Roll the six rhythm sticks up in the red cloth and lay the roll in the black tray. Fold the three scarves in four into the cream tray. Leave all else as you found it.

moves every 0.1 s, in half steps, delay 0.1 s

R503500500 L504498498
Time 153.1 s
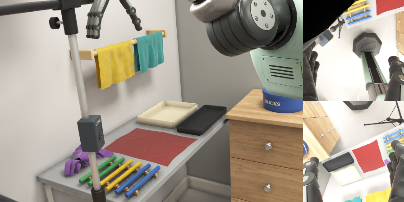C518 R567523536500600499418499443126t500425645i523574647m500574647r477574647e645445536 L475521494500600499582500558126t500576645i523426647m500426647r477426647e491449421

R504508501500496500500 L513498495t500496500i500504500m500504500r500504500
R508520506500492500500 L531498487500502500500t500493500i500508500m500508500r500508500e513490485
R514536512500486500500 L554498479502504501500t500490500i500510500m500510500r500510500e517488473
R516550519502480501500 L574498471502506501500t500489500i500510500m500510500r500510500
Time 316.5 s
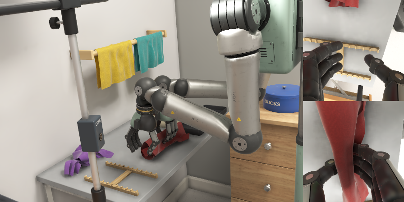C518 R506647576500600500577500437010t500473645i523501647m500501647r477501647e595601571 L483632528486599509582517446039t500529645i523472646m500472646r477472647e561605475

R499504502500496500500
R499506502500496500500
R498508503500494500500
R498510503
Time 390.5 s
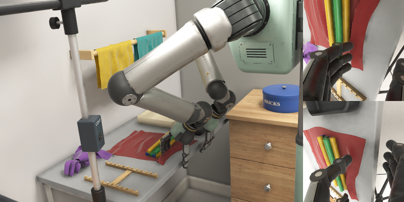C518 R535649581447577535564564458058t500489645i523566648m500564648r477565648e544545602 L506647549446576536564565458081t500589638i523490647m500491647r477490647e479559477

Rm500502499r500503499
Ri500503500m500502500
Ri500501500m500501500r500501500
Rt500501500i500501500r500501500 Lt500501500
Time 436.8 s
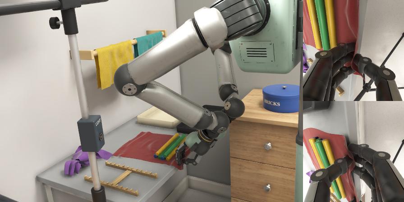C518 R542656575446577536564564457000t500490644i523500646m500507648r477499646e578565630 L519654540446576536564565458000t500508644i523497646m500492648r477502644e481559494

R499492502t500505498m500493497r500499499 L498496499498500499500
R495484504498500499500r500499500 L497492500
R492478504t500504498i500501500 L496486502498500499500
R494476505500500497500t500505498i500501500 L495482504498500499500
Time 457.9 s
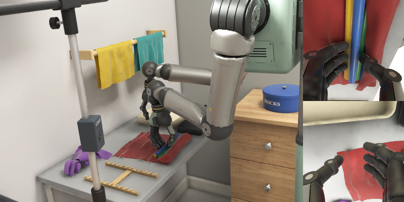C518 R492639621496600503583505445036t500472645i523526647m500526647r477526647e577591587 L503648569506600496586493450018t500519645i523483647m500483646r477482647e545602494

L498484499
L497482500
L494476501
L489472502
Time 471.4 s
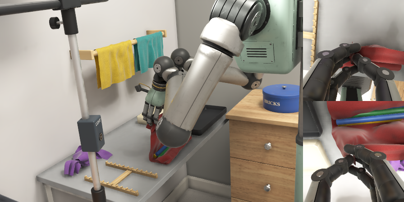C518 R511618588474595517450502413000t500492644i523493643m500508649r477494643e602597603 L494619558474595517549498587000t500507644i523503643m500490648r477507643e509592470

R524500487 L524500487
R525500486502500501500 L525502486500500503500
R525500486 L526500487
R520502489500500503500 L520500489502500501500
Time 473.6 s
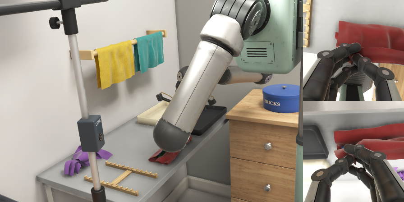C518 R530627577472594518450502414000t500492644i523493643m500508649r477494643e617594612 L513628548472594518549498587000t500507644i523503643m500490648r477507643e508589456

R524526487500500497500 L524526487500500497500
R521528488498500496500 L522528489
R520530489 L520530489497500498500
R519530491498500499500 L517532490497500498500
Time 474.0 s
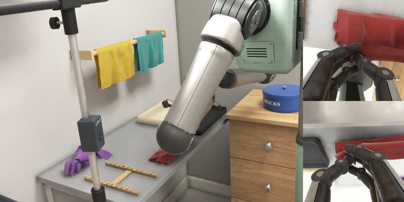C518 R535634575473595518450502413000t500492644i523493643m500508649r477494643e621595612 L518634545473595518549497587000t500507644i523503643m500490648r477507643e510589454

R516530492500500497500 L515530493
R512528494500500497500 L512526494500500497500
R508526496497500498500 L509524494
R508524496497500498500 L508524496500500497500
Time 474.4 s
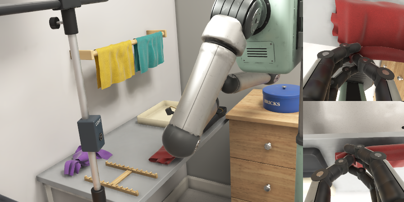C518 R538640573475595517450502413000t500492644i523493643m500508649r477494643e624595610 L521640544475595516549498587000t500507644i523503643m500490648r477507643e514591452

R508522496500500497500 L507524497497500498500
R504522498500500497500 L506522499497500498500
R503524500 L504522498
R504522498498500499500 L505522496500500497500
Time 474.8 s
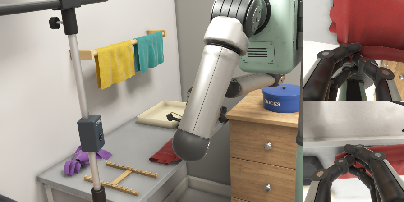C518 R539646573477596515450502413000t500492644i523493643m500508649r477494643e628598605 L522647543477596515549498587000t500507644i523503643m500490648r477507643e522595451

R504518498498500499500 L504518498
R504512498498500499500 L504514498498500499500
hold
hold
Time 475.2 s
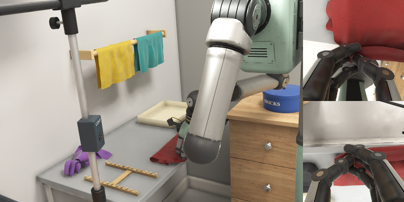C518 R540650572478597514450501413000t500492644i523493643m500508649r477494643e630599601 L523651543479597514549499587000t500507644i523503643m500490648r477507643e527597451

hold
R503500500
Rr500501500 Lt500487493m500513495
Rt500505497i500507502m500493496r500508502 L501498498t500494496i500493502m500506497r500492502
R503498502t500492500i500518503m500507498r500515503 L500498497t500509499i500481503m500494498r500482503
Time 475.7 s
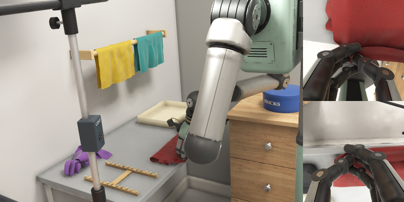C518 R540650572478597514450501413000t500492644i523493643m500508649r477494643e631599601 L523651543478597514549499587000t500507644i523503643m500490648r477507643e526597451

R504498505t500482501i500530503m500514498r500527503 L499500494t500519501i500477503m500487499r500470504
Rt500480502m500517498r500522502 L499500494t500521501i500483501m500484499r500476502
R503500502t500486501m500513499r500517501 L499498494t500515501i500486500m500488500r500484500
R503500502i500508500m500506499 L498498496t500507500i500492500m500495500r500492500
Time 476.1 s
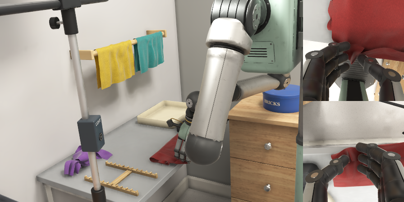C518 R540650573478597514450501413021t500480645i523517647m500519647r477517646e631599601 L522651542479597514549499587022t500520645i523483646m500480647r477483647e527597450

R505498503t500498500m500502500 L498498496
L501498496
R503498502 L501500496
R503500502 L499500494
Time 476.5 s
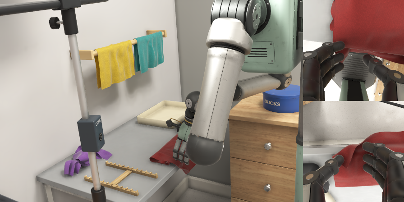C518 R541650574478597514450501413034t500473645i523525647m500525646r477525647e632599601 L522650541478597514549499587034t500527645i523476646m500475647r477475647e528597449

R505500503
R505498503 L500498497
L500498497
hold
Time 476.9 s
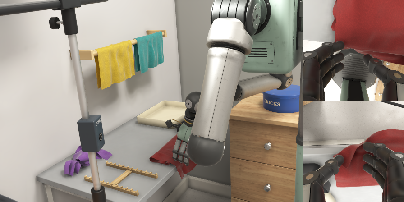C518 R541650575478597514450501413034t500473645i523525647m500525647r477525647e633599600 L521651540478597514549499587034t500527645i523475646m500475647r477475647e528597448

hold
hold
hold
hold
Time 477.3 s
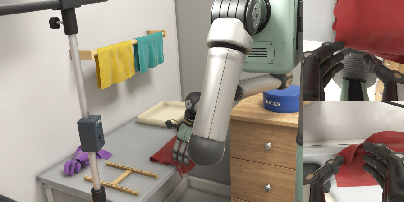C518 R541650575478597514450501413034t500473645i523525647m500525647r477525647e633599600 L521651540478597514549499587034t500527645i523475646m500475647r477475647e528597448

hold
R498500499 L502500501
hold
hold
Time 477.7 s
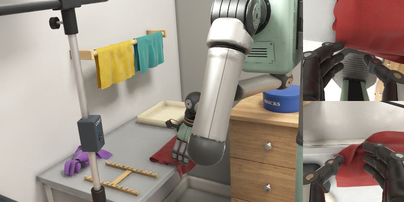C518 R541650575478597514450501413034t500473645i523525647m500525647r477525647e633599600 L521651540478597514549499587034t500527645i523475646m500475647r477475647e528597448

hold
R504490498t500498500i500502500m500502500r500502500 L502490497
R508480496t500495500i500505500m500505500r500505500 L506480495e470490501
R509470494t500492500i500508500m500508500r500508500e483490532 L507468493e456484501
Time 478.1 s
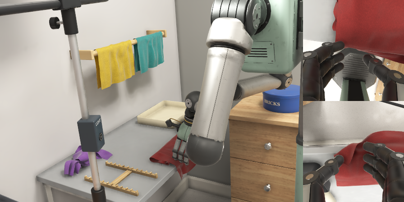C518 R542649574478597514450501413036t500473645i523526647m500526647r477526647e633599601 L521649540478597514549499587034t500527645i523475646m500475647r477475647e527596448

R510462492501498498500t500489500i500510500m500510500r500510500e480488535 L505462489e455480498
R505464493501494498500t500488500i500511500m500511500r500511500e485492521 L499464484e466482493
R500470497502488497500t500487500i500512500m500512500r500512500e488498506 L493466483500502500500
R493478500503478495500t500487500i500512500m500512500r500512500e491504491 L484476481
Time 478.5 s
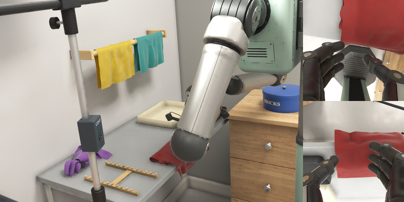C518 R542641573479597514454503411062t500460645i523539647m500539647r477539647e629597608 L521641537478597514550499587034t500527645i523475646m500475647r477475647e517591447

R490484500503472495500t500487500i500512500m500512500r500512500 L477484481500502500500
R489490502505470493500t500487500i500512500m500512500r500512500 L473488479498504499500
R488492504506468495500t500488500i500512500m500512500r500512500 L470488476
R485492504506468495500t500490500m500509500 L469490478497502500500
